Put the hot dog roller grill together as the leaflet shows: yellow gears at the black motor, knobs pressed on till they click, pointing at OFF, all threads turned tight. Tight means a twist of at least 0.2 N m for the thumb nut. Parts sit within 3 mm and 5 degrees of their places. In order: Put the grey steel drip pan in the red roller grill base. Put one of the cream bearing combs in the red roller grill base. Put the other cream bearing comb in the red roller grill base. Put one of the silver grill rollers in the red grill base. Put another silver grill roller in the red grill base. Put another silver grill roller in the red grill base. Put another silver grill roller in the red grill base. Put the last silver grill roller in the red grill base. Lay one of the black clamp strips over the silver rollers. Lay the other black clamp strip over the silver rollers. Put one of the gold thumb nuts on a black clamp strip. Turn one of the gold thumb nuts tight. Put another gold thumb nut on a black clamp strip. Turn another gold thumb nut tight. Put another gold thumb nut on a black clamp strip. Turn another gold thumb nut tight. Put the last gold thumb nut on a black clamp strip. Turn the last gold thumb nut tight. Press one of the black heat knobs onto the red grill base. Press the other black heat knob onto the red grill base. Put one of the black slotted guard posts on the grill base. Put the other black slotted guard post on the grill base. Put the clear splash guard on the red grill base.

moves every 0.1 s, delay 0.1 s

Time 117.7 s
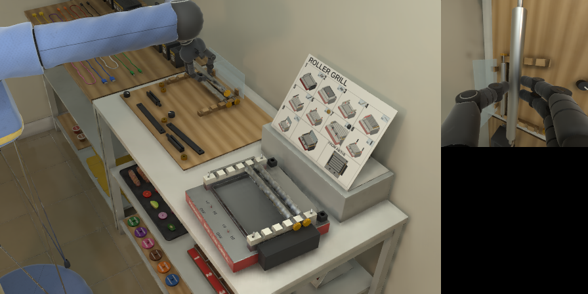C539 R485775705536591522423542452018t500479676i515520678m485520678e472658583

R514490438
R516491438
R516494438500501500500e509496441
R515497439500501499500e506497442
R515498439e503499439
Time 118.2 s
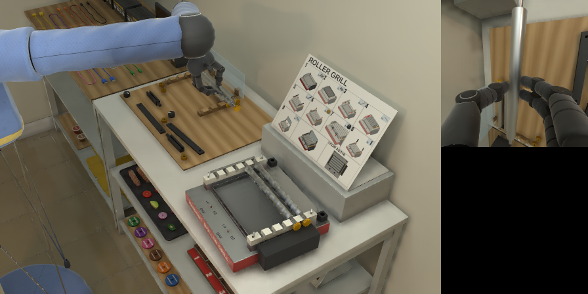C539 R494771671537590522423543454018t500479676i515520678m485520678e478655549

R515499439
R515499439500501500500
R515501439500501499500
R515502439500501499500e491505438
R514503439e488504439
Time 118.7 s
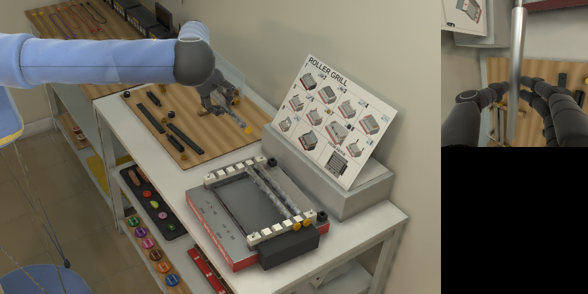C539 R503772638539590522423545455018t500479676i515520678m485520678e476656515

R514503440500501499500e485507439
R514505439e482510439
R515505440e479508441
R515505439500501499500e477508443
R515505440501501499500e474509443
